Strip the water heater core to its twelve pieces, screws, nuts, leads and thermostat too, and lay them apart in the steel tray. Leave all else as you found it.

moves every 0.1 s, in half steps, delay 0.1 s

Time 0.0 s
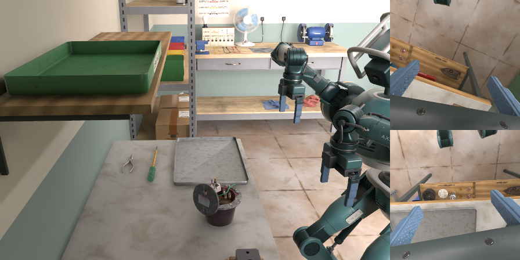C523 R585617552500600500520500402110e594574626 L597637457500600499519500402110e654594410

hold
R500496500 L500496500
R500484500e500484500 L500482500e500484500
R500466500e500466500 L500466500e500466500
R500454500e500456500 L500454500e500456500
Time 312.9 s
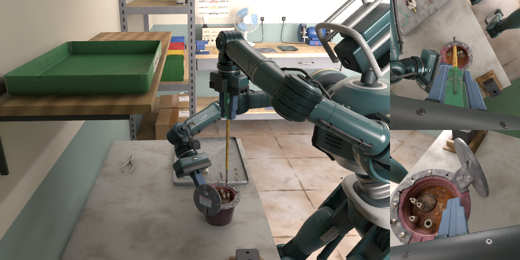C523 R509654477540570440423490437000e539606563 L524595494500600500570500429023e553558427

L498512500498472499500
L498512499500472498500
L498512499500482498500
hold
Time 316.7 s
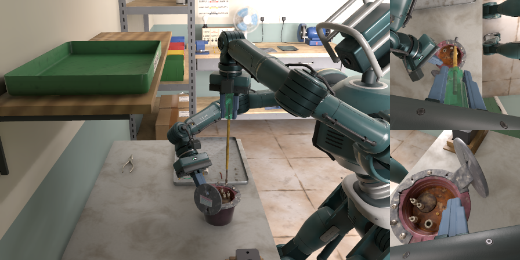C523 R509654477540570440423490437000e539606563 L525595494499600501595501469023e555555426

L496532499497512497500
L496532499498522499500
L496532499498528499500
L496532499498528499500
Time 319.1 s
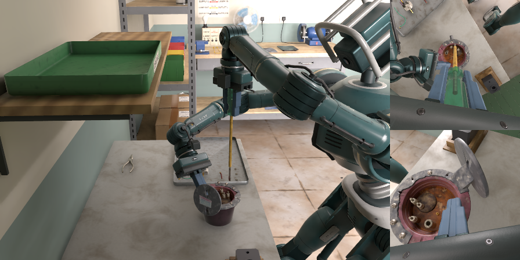C523 R509654477540570440423490437000e539605563 L527591491500600500565500424023e554556425

L511502487500516500500
L506502492500514500500
L503502497500508498500
hold
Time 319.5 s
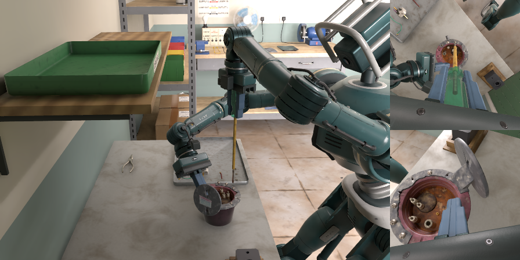C523 R509654477540570440423490437000e539605563 L529592489500600500556500417023e555557422

L498500500
hold
L498504500500492502500
L500514500500452502500
L502522500502416500500e510486491
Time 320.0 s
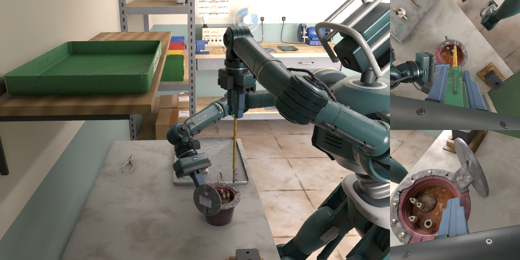C523 R509654477540570440423490437000e539605563 L529592489500600500557500418023e554557422

L500516502502438500500
L498504500500478500500
hold
hold
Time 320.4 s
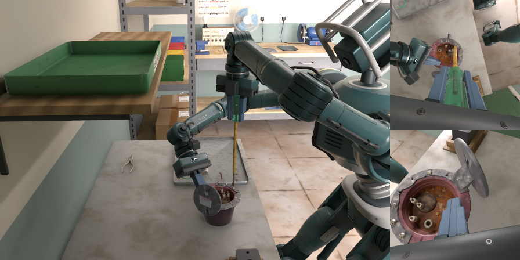C523 R509654477540570440423490437000e539605563 L529595489499600500585501448023e556555420

L498504499
L498506499
L500506498
L500506500
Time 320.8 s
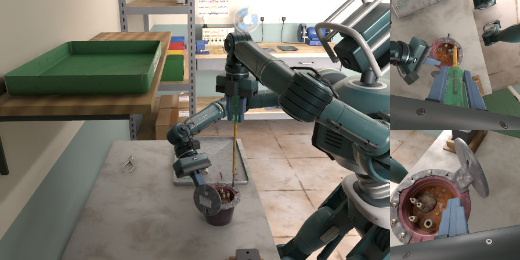C523 R509654477540570440423490437000e539605563 L529595489499600500585501448023e556555420

L498510500
L498512500500498500500
L498514500500488500500
L498514500500476500500
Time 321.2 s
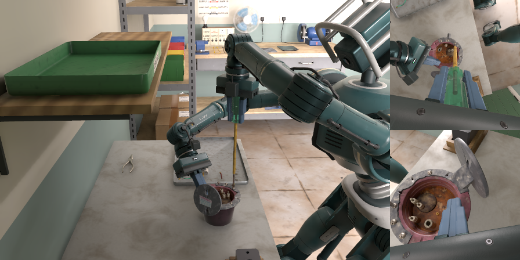C523 R509654477540570440423490437000e539605563 L529596489499600500586501449023e556556420

L498514499500470498500
L498514499500472498500
L498514500500482498500
L498514500
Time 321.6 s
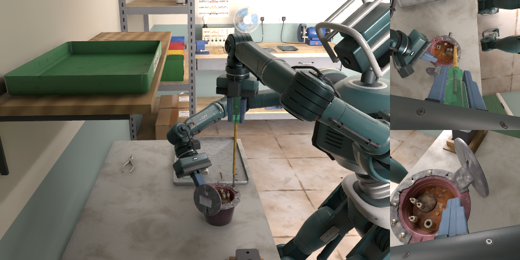C523 R509654477540570440423490437000e539605563 L530596489499600500594501466023e556555420

hold
hold
L498514500500454498500
L500514500500408498500
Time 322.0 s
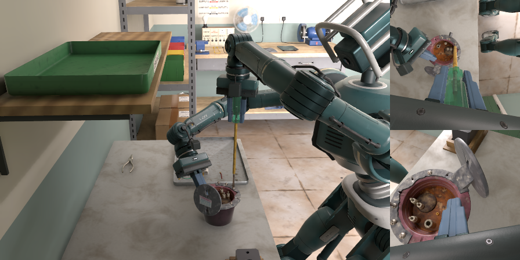C523 R509654477540570440423490437000e539605563 L530596489499600500595501468023e556554420

L500516502500392498500e516476500
L500516502500390498500e517474502
L499518502500390498500e516478504
L499518502501390498500e516478506
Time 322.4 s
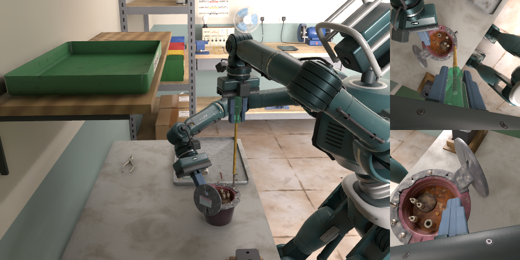C523 R509654477540570440423490437000e539605563 L530596489499600500591501541023e560549421

L499518502501390498500
L497518503501390498500
L497518503501390498500
L497518503501388498500
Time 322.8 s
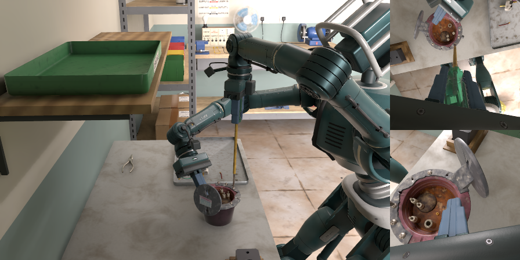C523 R509654477540570440423490437000e539606563 L530596489499600500533500595023e564543422

L497518503501390498500e523472517
L497518503501390498500
L497518503501390498500
L497518503501396498500
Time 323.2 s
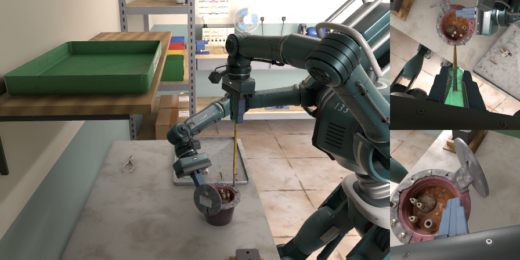C523 R509654477540570440423490437000e539605563 L530596489499600500453500588023e570537426

L497518503501436498500
L497518503502476500500
hold
hold
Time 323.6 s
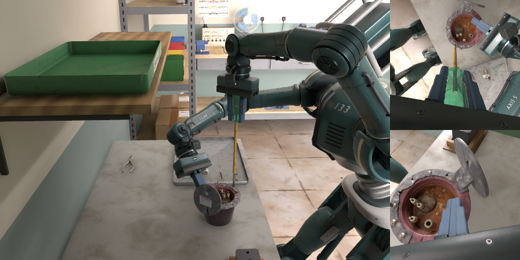C523 R509654477540570440423490437000e539605563 L530596490499600500417500556023e573534429

L498508500502544500500
L498498500502588500500
L498496500502602500500
L500496500502604500500e479522483
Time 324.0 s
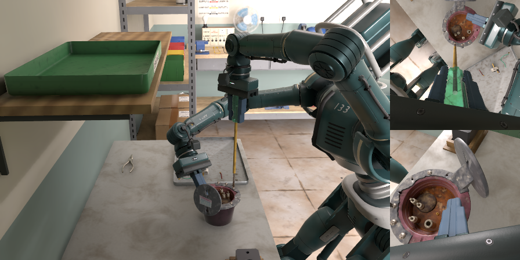C523 R509654477540569440423490437000e539605563 L530595490500600500447500585023e569538426

L501498498500604500500
L500500498500602502500
L498502499500602502500
L500500498500602500500
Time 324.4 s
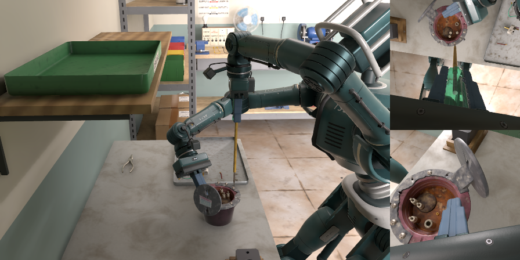C523 R509654477540570440423490437000e539605563 L530595490499600500513500599023e565542423

L500500500500602500500e482524492
L498500499502602500500
L498502499500602500500
L498502499500604500500e484524496
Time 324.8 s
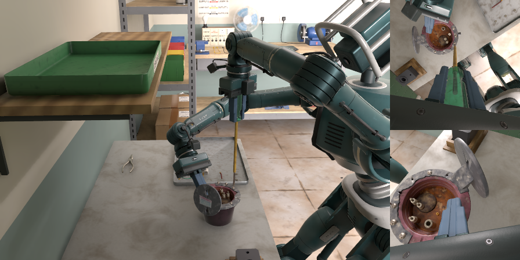C523 R509654477540570440423490437000e539605563 L530595489500600500579500561023e561548421

L498500499500604500500
L498500499500602500500
L498502499502602500500
L498502500502602500500e489520499
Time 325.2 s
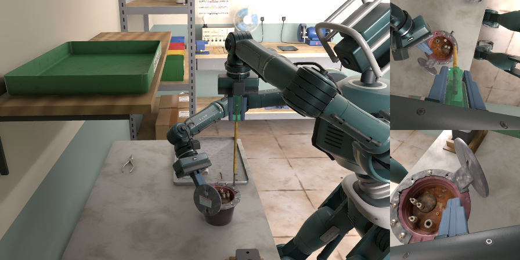C523 R509654477540570440423490437000e539605563 L530595489500600500599500487023e557553420

L498502500500602502500
L496502501500596502500
L498502500500560500500
L498500500
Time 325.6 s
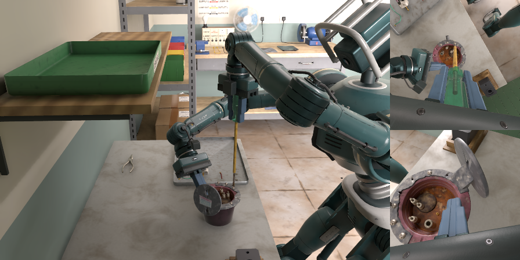C523 R509654477540570440423490437000e539606563 L529595489499600501558501419023e554559420

L498500500500504500500
hold
hold
hold
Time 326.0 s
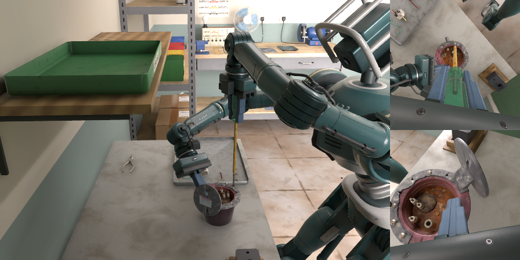C523 R509654477540570440423490437000e539606563 L529595489500600501555501416023e554559420

L500502498
L498504499
L498506500
L498508500
L500512500500498500500
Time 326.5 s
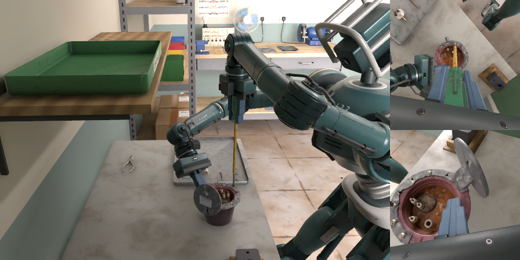C523 R509654477540570440423490437000e539606563 L530596489499600501555501416023e554559420

L498514500500488500500
L498514500500476498500
L498514500500470498500
L498514500500472498500
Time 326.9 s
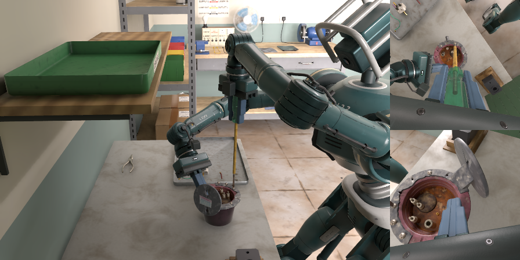C523 R509654477540570440423490437000e539606563 L530596489499600500566501425023e554558420

L498514499500482498500
hold
hold
hold
L498514500500452498500
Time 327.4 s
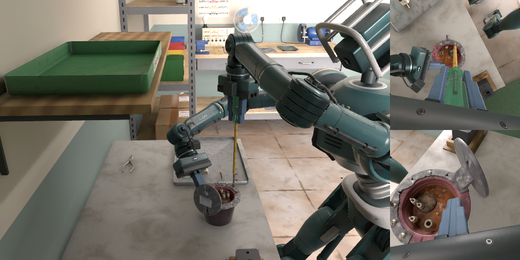C523 R509654477540570440423490437000e539606563 L530596489499600501572501430023e554558420

L498514500500406498500e512480497
L498516500500392498500e514476499
L498516500500390498500e514478499
L498516500500388498500e513478501
